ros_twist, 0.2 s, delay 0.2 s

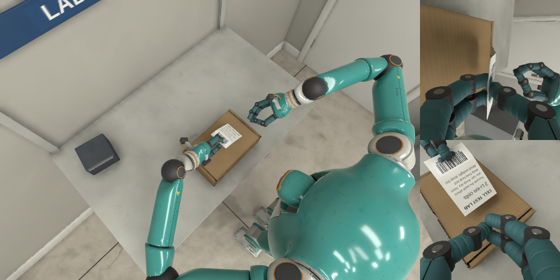R 415 -114 176, 42 56 -71, 80 -60 0, 0, tips 0 -6 144, 12 2 146, -12 2 146. L 440 42 175, 0 -87 -50, 0 -50 87, 0, tips 0 6 145, 12 -6 146, -12 -6 146. Base. Camera 248 311 996, 25 -28 -93, -71 -71 3

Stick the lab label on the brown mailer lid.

right_twist: {linear: {x: 0.000, y: 0.000, z: 0.000}, angular: {x: 0.00, y: 0.00, z: 0.00}}
right_gripper: {position: 0.000}
right_thumb: {thumb_x: 0.000, thumb_y: 0.000, thumb_z: 0.000}
right_index: {index_x: 0.000, index_y: 0.000, index_z: 0.000}
right_middle: {middle_x: 0.000, middle_y: 0.000, middle_z: 0.000}
left_twist: {linear: {x: -0.003, y: 0.004, z: -0.050}, angular: {x: 0.00, y: 0.00, z: 0.00}}
left_gripper: {position: 0.000}
left_thumb: {thumb_x: 0.000, thumb_y: 0.000, thumb_z: 0.000}
left_index: {index_x: 0.000, index_y: 0.000, index_z: 0.000}
left_middle: {middle_x: 0.000, middle_y: 0.000, middle_z: 0.000}
cmd_vel: {linear: {x: 0.000, y: 0.000}, angular: {z: 0.00}}
